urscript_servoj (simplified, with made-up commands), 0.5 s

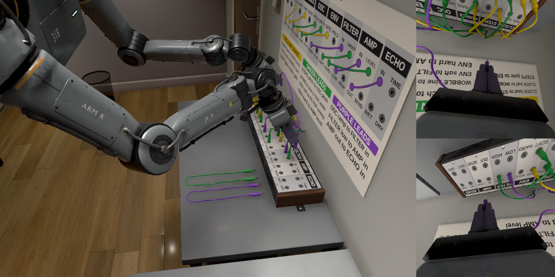R joints 32 -4 -50 67 20 -76 32, 608 11 169, 49 -12 -87, 9 99 -8, 5. L joints 14 23 -22 93 6 -61 26, 634 291 211, 70 19 -69, -14 98 13, 5. Torso joints 671. Base. Camera 333 -645 729, 3 78 -63, 99 -9 -5
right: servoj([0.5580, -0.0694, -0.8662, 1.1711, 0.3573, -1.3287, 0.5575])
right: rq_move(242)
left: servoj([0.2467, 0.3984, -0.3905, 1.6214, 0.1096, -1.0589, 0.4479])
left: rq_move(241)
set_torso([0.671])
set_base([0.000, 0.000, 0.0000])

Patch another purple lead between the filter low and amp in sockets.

right: servoj([0.5578, -0.1345, -0.8561, 0.9641, 0.3386, -1.1693, 0.6829])
right: rq_move(255)
left: servoj([0.3537, 0.0910, 0.0757, 1.4726, -0.3222, -1.2820, 0.4581])
left: rq_move(254)
set_torso([0.670])
